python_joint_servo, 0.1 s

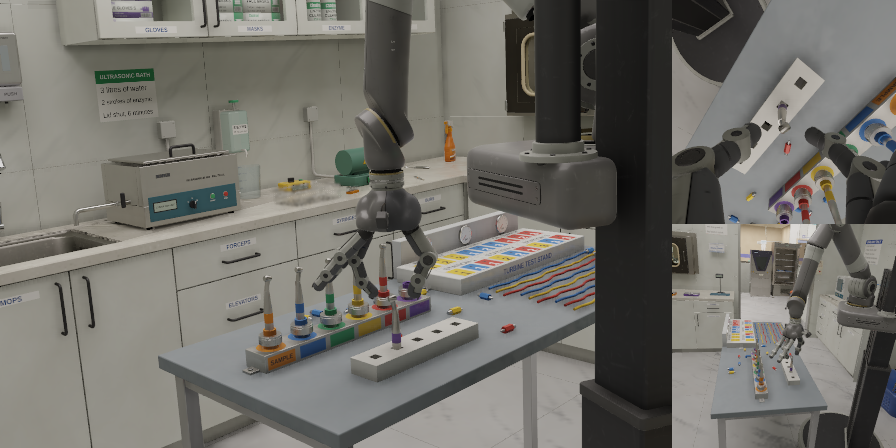R joints -47 37 -14 133 32 16 -62, 368 207 964, 0 0 -100, 52 85 0, 51, tips 0 -39 176, 30 125 157, 0 35 178, -30 122 159. Torso joints 941. Base. Camera -856 693 1338, 94 -30 -19, -31 -95 -6
arm.servo_j([-0.819, 0.637, -0.239, 2.326, 0.560, 0.273, -1.079])
arm.gripper.move(0.051)
arm.move_thumb(0.000, -0.039, 0.176)
arm.move_index(0.030, 0.125, 0.157)
arm.move_middle(0.000, 0.035, 0.178)
arm.move_ring(-0.030, 0.122, 0.159)
torso.move(0.941)
base.move(0.000, 0.000, 0.000)

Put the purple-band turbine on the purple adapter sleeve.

arm.servo_j([-0.753, 0.698, -0.168, 2.311, 0.601, 0.200, -1.091])
arm.gripper.move(0.031)
arm.move_thumb(0.000, -0.027, 0.176)
arm.move_index(0.030, 0.124, 0.157)
arm.move_middle(0.000, 0.024, 0.178)
arm.move_ring(-0.030, 0.125, 0.156)
